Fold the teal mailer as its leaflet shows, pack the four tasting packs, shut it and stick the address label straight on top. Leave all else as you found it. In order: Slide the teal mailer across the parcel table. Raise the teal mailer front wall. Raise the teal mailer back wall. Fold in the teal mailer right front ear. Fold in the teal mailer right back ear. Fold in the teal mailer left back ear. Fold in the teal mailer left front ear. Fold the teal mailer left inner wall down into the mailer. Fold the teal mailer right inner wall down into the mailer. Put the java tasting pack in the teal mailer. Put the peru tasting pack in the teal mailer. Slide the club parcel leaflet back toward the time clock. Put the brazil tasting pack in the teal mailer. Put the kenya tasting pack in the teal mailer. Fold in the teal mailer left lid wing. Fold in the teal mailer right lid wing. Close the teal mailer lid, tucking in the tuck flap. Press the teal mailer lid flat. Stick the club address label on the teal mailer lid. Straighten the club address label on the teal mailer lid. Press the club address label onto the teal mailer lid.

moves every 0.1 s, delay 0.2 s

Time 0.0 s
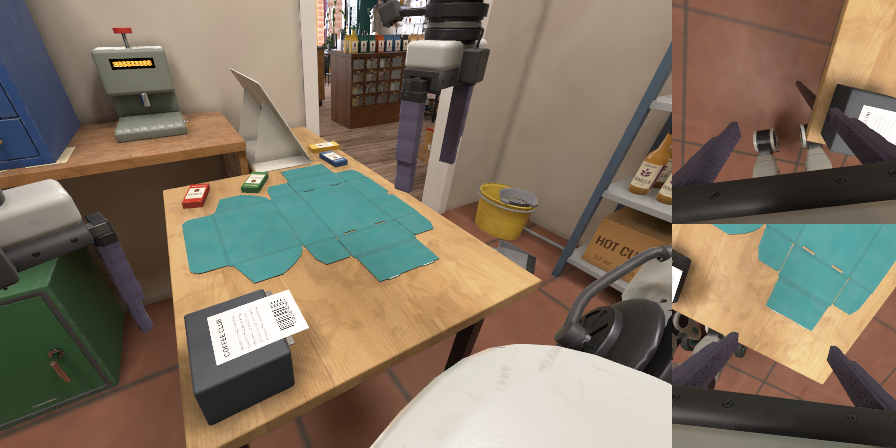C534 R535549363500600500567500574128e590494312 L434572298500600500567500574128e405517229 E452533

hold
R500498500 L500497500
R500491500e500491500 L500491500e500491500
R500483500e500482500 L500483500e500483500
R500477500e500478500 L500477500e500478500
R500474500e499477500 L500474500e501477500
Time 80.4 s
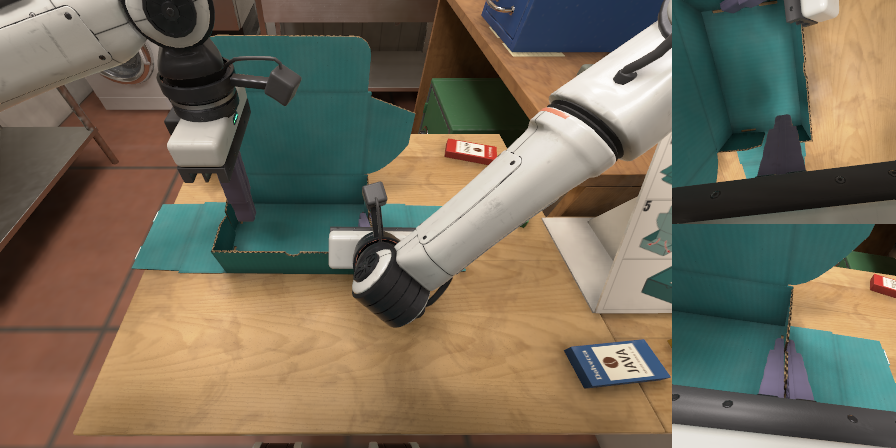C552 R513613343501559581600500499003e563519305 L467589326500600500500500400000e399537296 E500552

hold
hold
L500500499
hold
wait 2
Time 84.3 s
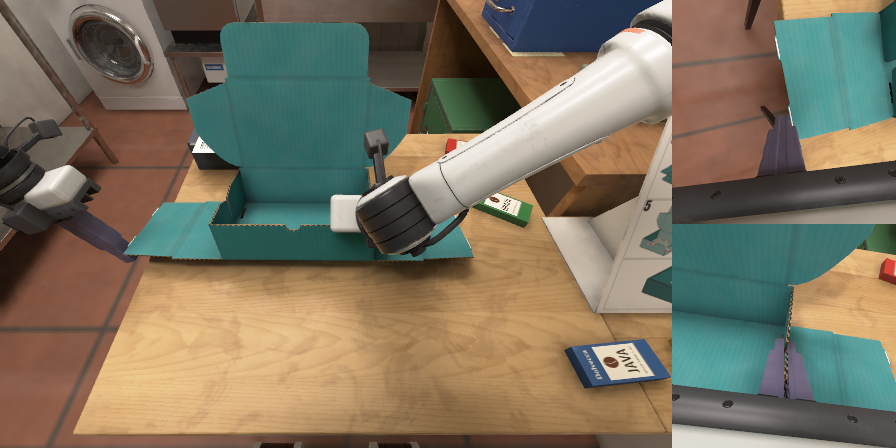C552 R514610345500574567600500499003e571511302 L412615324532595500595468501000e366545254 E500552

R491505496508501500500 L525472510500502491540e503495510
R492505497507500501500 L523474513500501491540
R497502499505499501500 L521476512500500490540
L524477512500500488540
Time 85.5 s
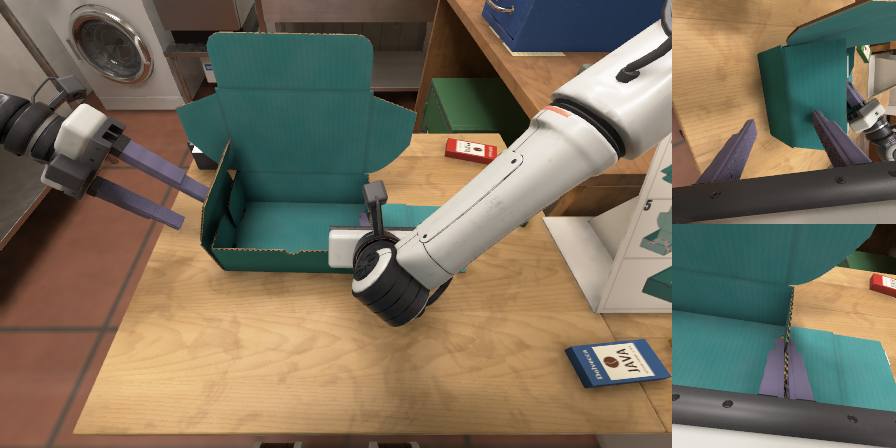C552 R513612343501559581600501499003e563519305 L445594332570572500572430500076e370547263 E500552

L521508500500500508500e507496514
L515510500500500513500
L508507501500500510500
hold
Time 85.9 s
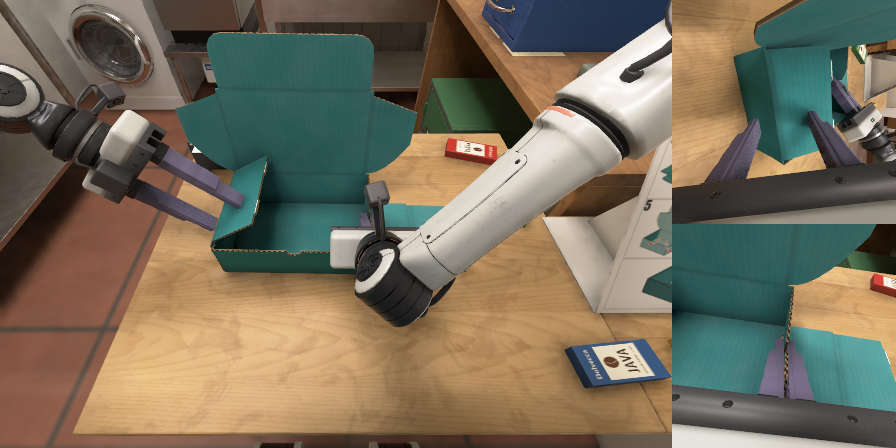C552 R514612343500559581600501499003e564519305 L457596332568573500573432501069e372548268 E500552

L499502500
hold
hold
L501506500500500508497
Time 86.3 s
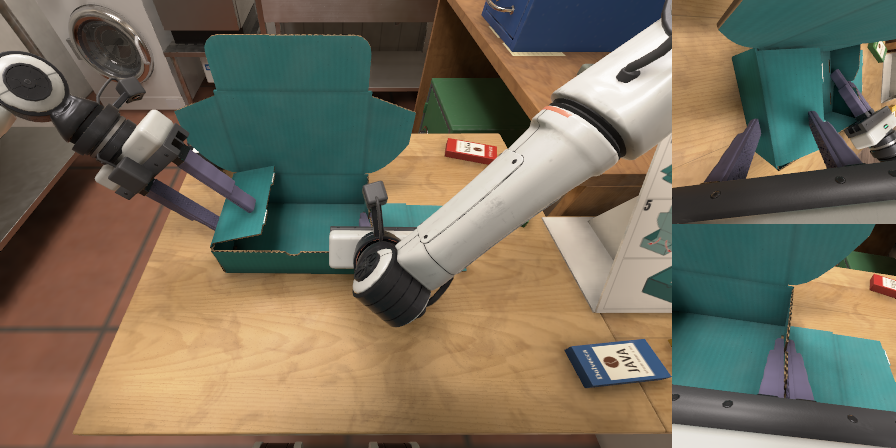C552 R514612343501559581600500499003e563519305 L459597332562579500579438501069e374547271 E500552

L502510500500500516500
L502511500500500518494
L500510500500500517491
L499509500500500516500
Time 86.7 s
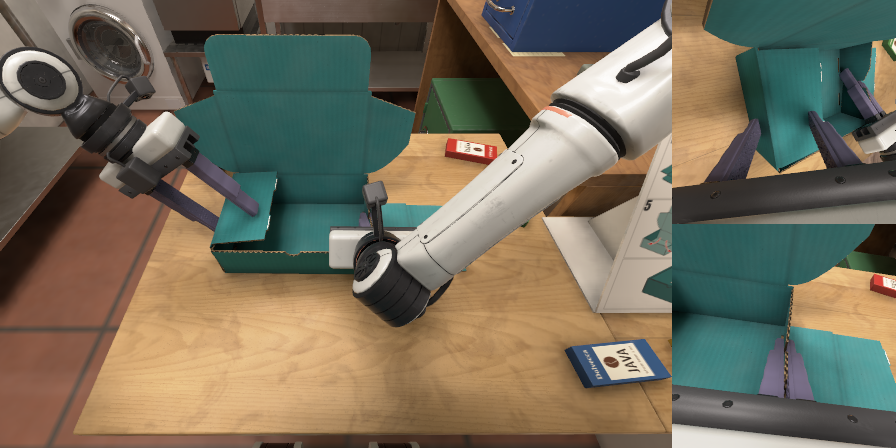C552 R513612343501559581600500499003e563519305 L460599332552585500585448501069e376546275 E500552

L499509500500500514495
L498509500500500511500
L499509500500500508494
L498508500499500507500
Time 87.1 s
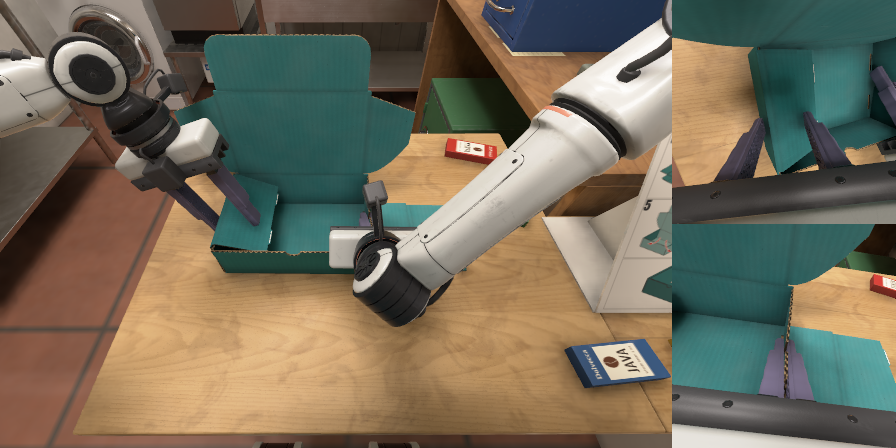C552 R514612343500559581600500499003e563519305 L459603332531595500595469501055e382543282 E500552

L499509500499500506494
L498509500500500506495
L500510499500500505494
L499509499500500505495
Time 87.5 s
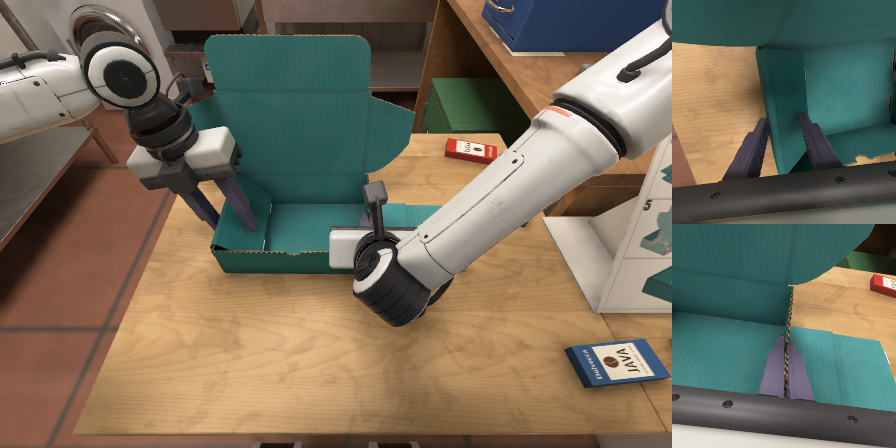C552 R514612343500559581600500499003e563519305 L458606332519598500598481501044e386542286 E500552

L498509499500500506490
L497509500499500505500
L498510500499500502490e502498502
Re498498500 L497511500500500502500e500500502
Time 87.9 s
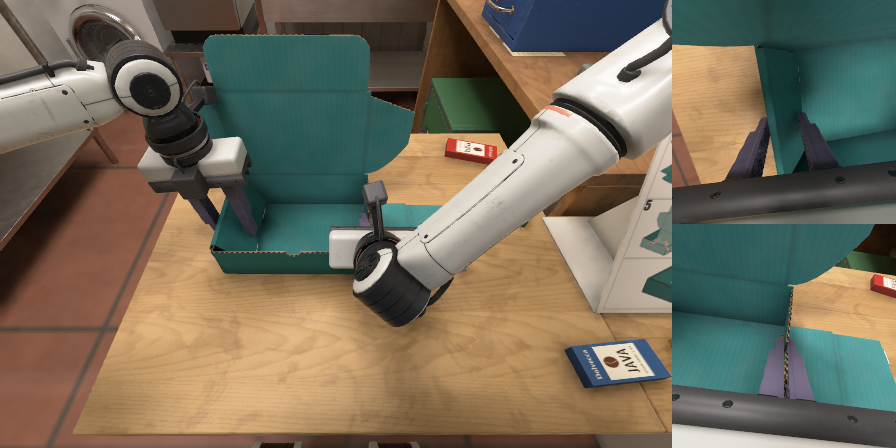C552 R513612343500559581600500499003e563519305 L457609332510599500599490501038e389542289 E500552

L500510499500500502490
L500509500500500504500
L503508499500500504493
L502505499500500500500
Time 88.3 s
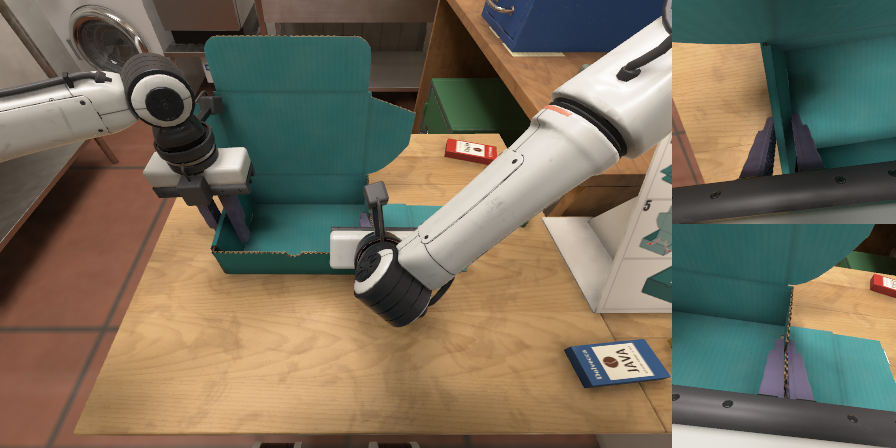C552 R514613343500559581600500499003e563518305 L455612332505600500600495501021e390542290 E500552

L502503499500500493500
L501502499499500490500
L500502499499500491500
L498502500500500501500
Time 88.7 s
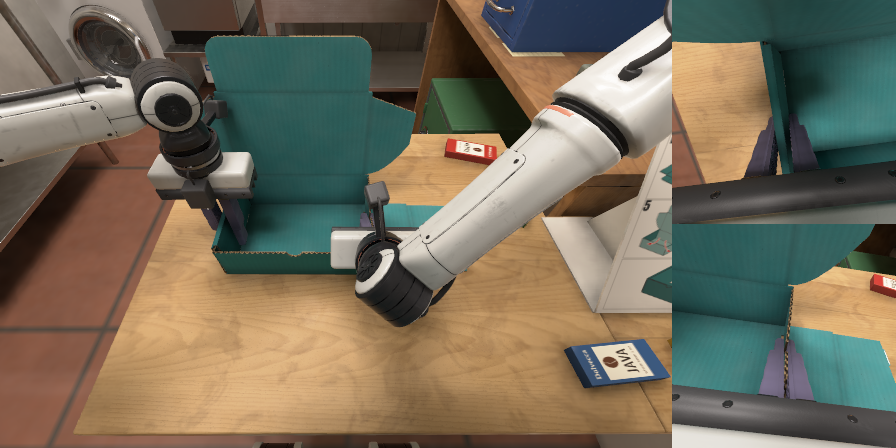C552 R514612343500559581600500500003e563518305 L455614332504600500600496501015e390543290 E500552

L496501500500500510500
L498501500500500508500
hold
hold
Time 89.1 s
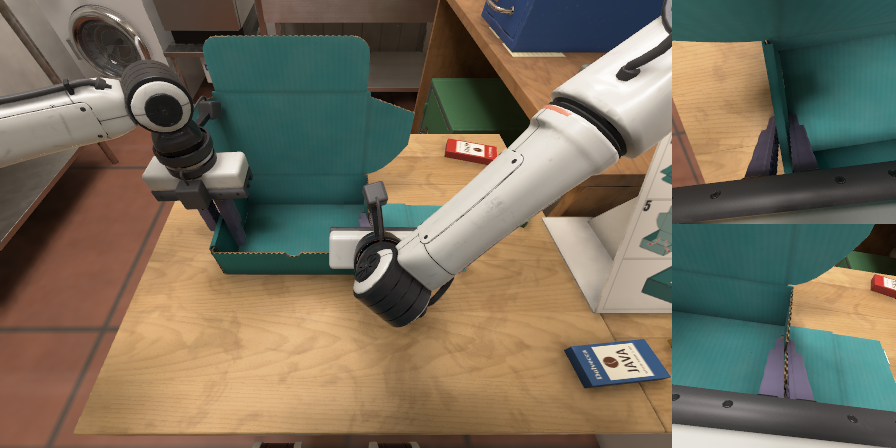C552 R513612343500559581600500500003e563518305 L454614332503600500600497500015e390543290 E500552

hold
L499500505507500501500
L499500509514500501500
L498499511517499500500
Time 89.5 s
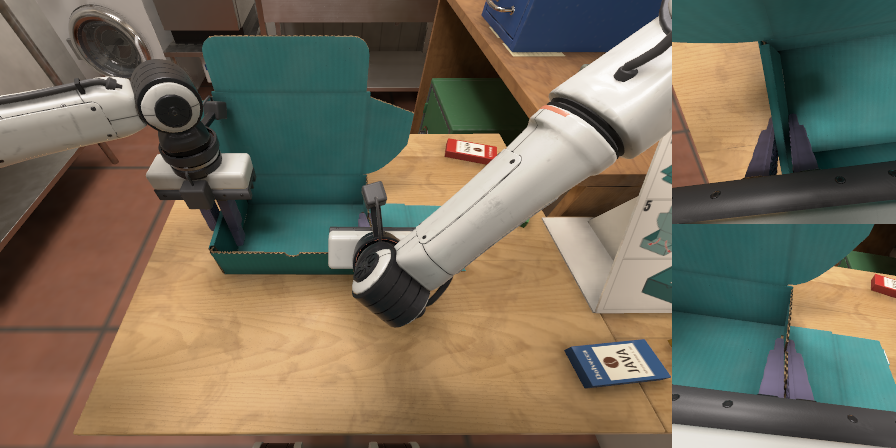C552 R513612343500559581600500499003e563519305 L454614332501600500600499500014e391542290 E500552

L499498512517499500500
R500502499498499501500 L500497512517500500500
R500504500496499501500 L500497512517500500500e493500493
R500506500495499500500 L499498512516500500500e493501493
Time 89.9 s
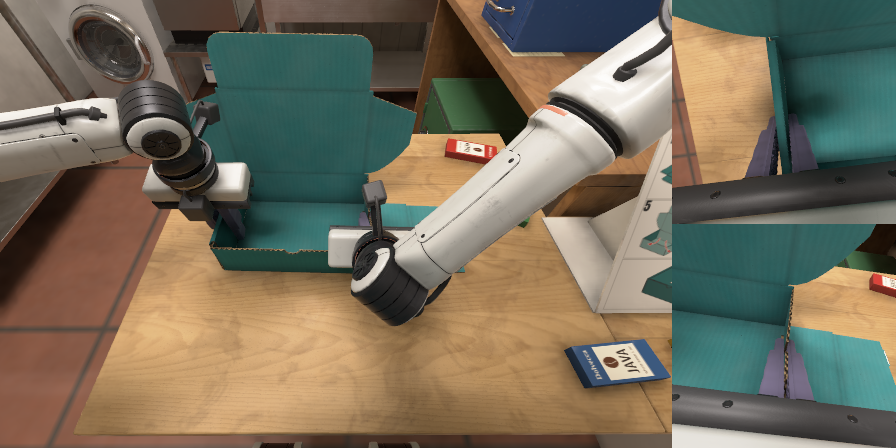C552 R513612344501559581600501498003e563519305 L454614336500597522600500501014e387543287 E500552

R500508500494499500500 L500497512517500500500e493503493
R500508499 L500498511517500500500
L500497511516500500500
L499497511516500500500
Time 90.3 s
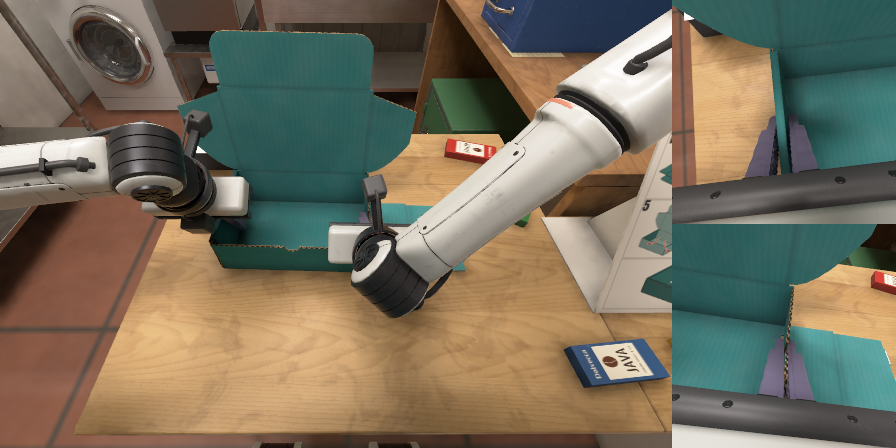C552 R513612344501561579600501498003e564518305 L454612341500589546600500501014e384544284 E500552

L499496511517500500500
L500496511517500501500
L500496510516500501500
L500499506510500500500
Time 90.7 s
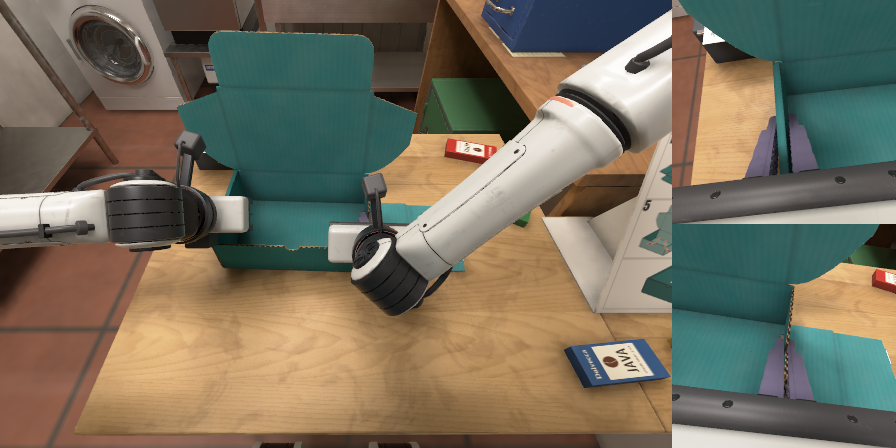C552 R513613344501562579600501498003e564518305 L454611346500574567600499500014e382548281 E500552

L499503503
hold
hold
L500501500500500500494
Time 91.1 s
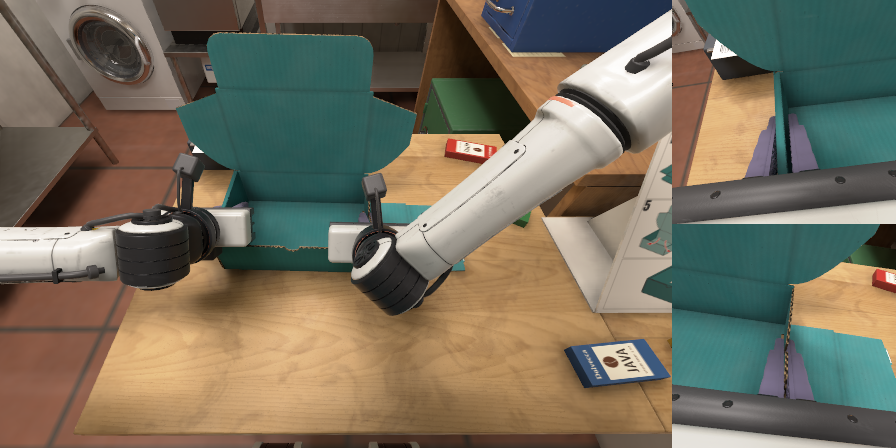C552 R513613344501562578600501498003e564518305 L454610348500563577600500500014e382552280 E500552

hold
hold
hold
hold
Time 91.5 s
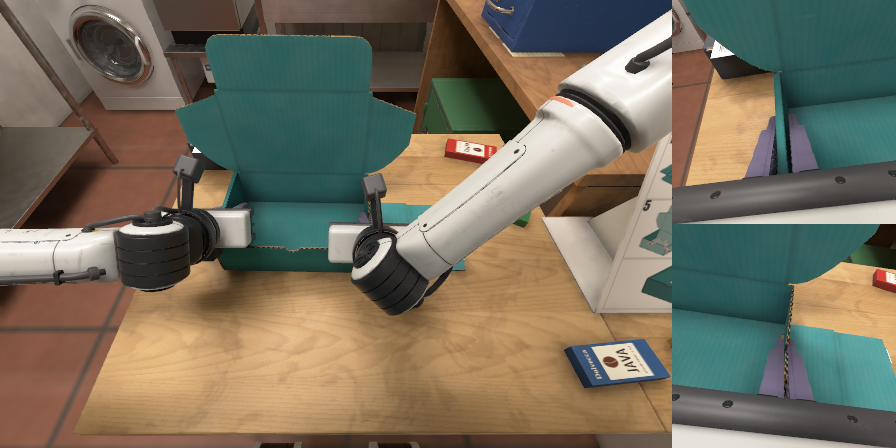C552 R513613344501562578600501498003e564518305 L454611348500563577600500500009e382552280 E500552

L500500501500499500500
L500501501
L500505501
L500508501
L500508501
R499505499496499501500
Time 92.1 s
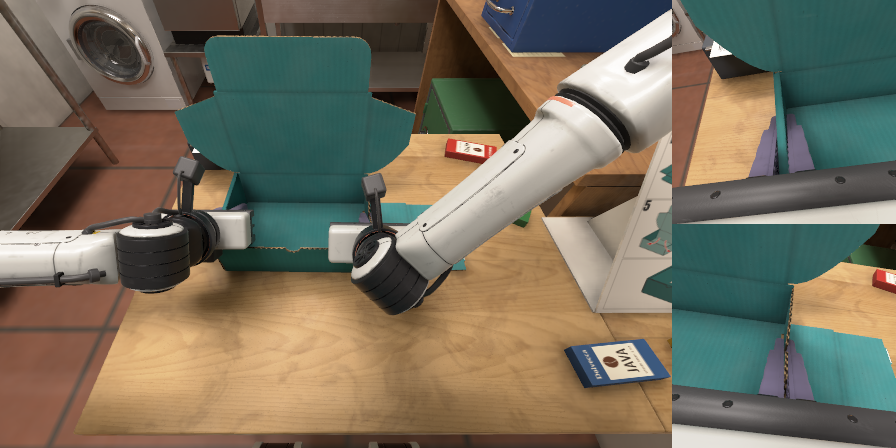C552 R514613344501562578600500498003e564518305 L454611348501563578600500499009e382552280 E500552

hold
hold
L500509501
L500511501
L499513501499499500497
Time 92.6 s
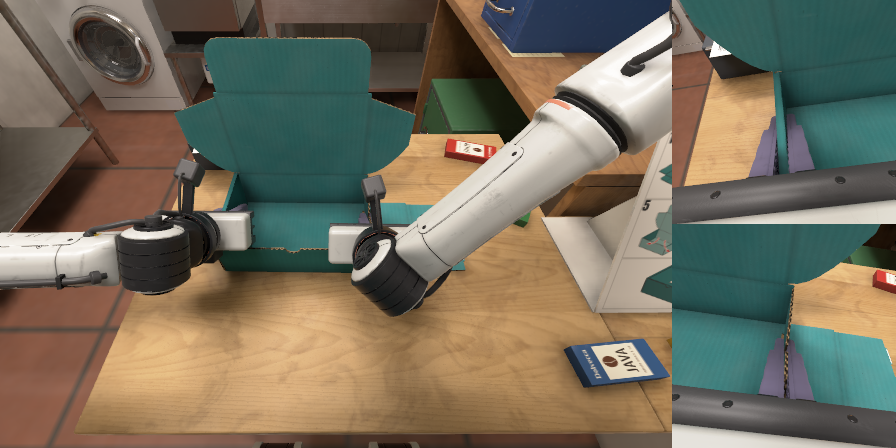C552 R513613344501562579600500499003e564518305 L454611348501562578600500499009e382553280 E500552

L499515501e505502504
L499516501e506502505
L499516501499498500506e503507502
L499515502
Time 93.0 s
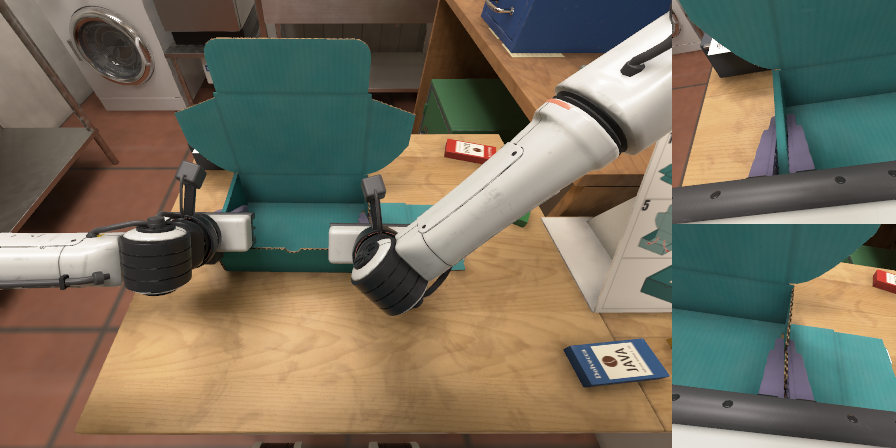C552 R513614345501562579600500499003e564518306 L454613348501563578600500499010e382553280 E500552

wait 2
L499512502
L499506502
L499500502
L500499502
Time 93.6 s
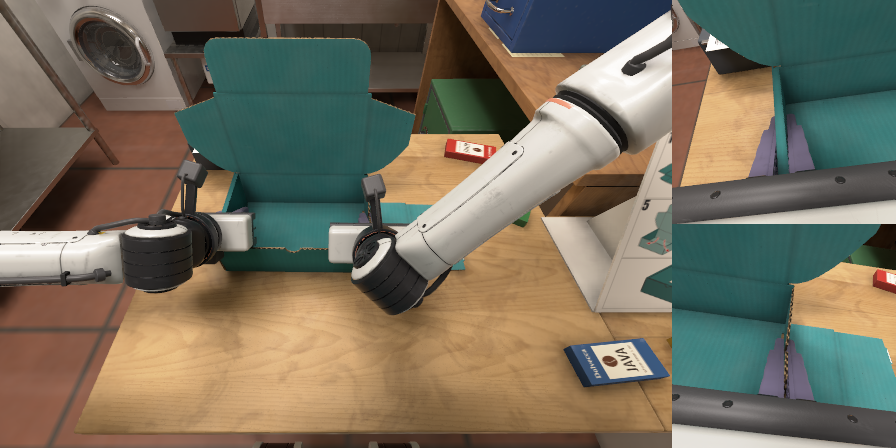C552 R513613345501562579600500499003e564518306 L454613348501564577600500499009e382552281 E500552

hold
hold
R500504498496499501528
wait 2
L499500503502499500500
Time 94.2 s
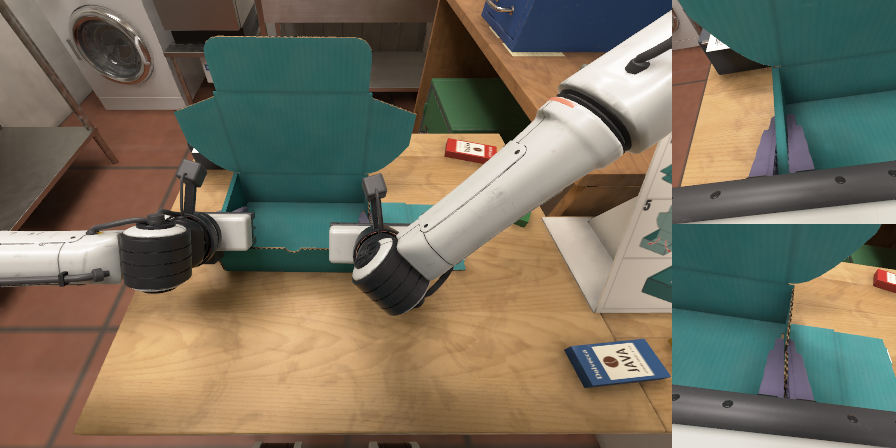C552 R514613344500562578600501499003e564518305 L454613348501564576600500500009e382552280 E500552

hold
R500503500498500500500
hold
hold
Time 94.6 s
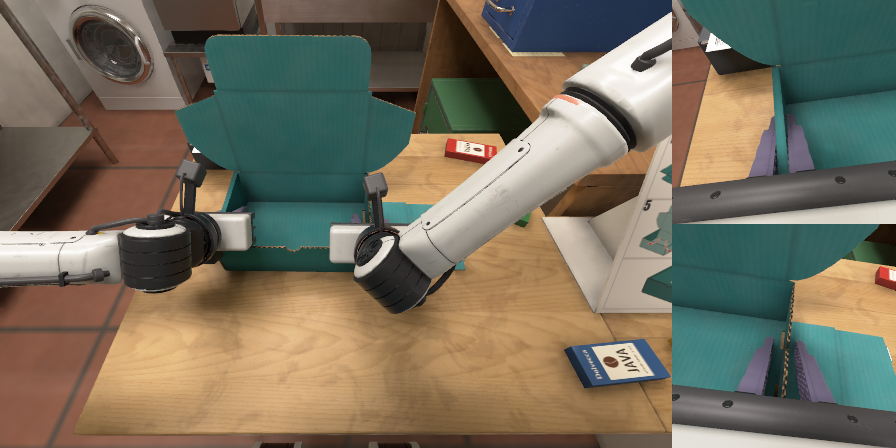C552 R513614344500564577600501499031e565517305 L454613348501564577600499499009e382552280 E500552

hold
hold
R500496496
R500484490
R500467488
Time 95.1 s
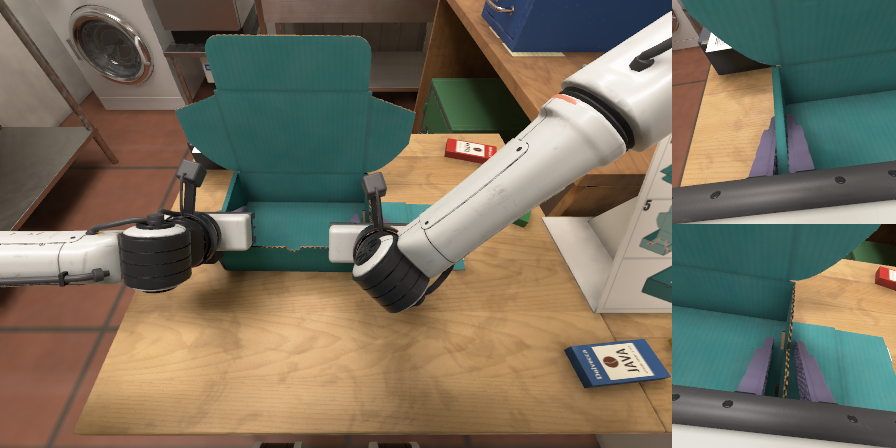C552 R513614344500564577600501499031e565517305 L454613348501564577600499499009e382552280 E500552

R500453489
R507454491496500501470
R520466492491499502500
R534482492485498504500
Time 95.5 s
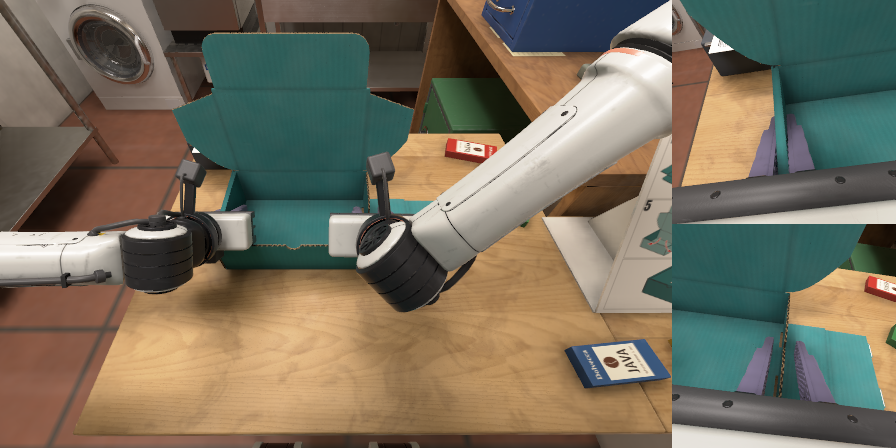C552 R513601339500564577600501499031e568507301 L453613348500563577600500501009e382553280 E500552

R547497491479498506500
R553505491476498508500
R553505491475498509500e576527453
R551507491475497509500e565547460
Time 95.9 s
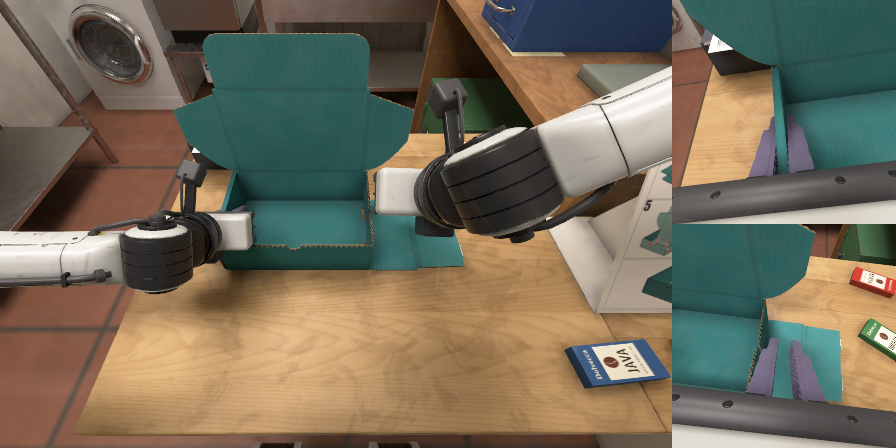C552 R528592335494579561600507501007e595498287 L453613348500564577600499500009e382553280 E500552

R550513489475497508500e545546469
R543524486475497508500 L500500500
R532536484475496508500
R520534486481497506500
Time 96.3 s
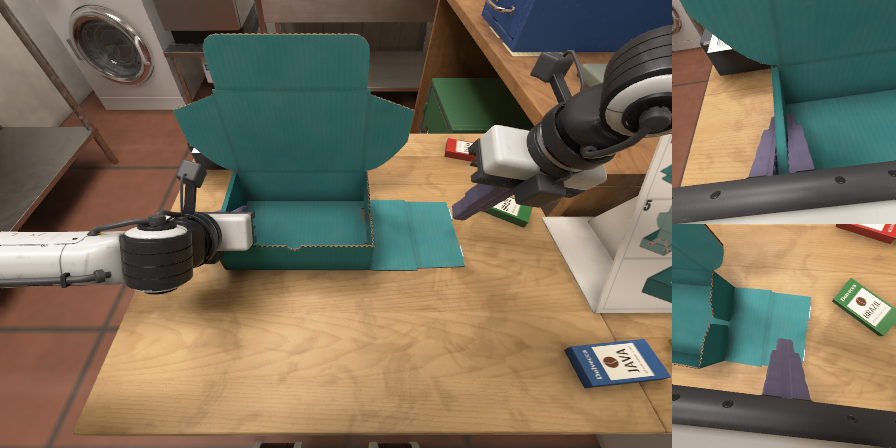C552 R550595331480594527598521499000e622514269 L453613348500564577600500500009e382553280 E500552

R508517493491499502500
R502504498
hold
R500500500
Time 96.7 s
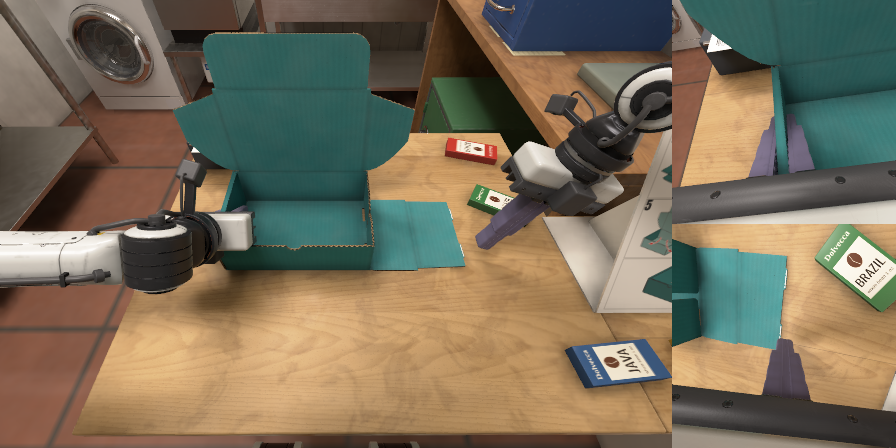C552 R560607326470596501595530496000e625522269 L453613348500564577600500500009e382552280 E500552

R500504500 L500500501498500500500
R499511500 L500498502494500501500
R500517500 L500497502491500500500
R500519501e499510505 L500497502489500500500
